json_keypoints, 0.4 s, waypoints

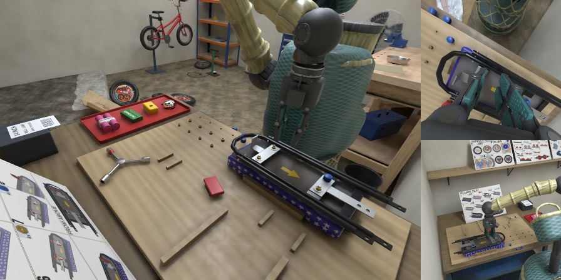R 518 203 127, 0 0 -100, -29 96 0, 29. Camera 978 428 415, -55 -62 -56, -77 64 5
{"arm": {"points": [518.3, 202.5, 246.5, 525.2, 179.5, 126.4, 511.2, 226.1, 126.6]}}

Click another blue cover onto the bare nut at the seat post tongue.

{"arm": {"points": [509.4, 86.9, 243.1, 520.2, 65.0, 123.1, 497.1, 107.8, 123.0]}}
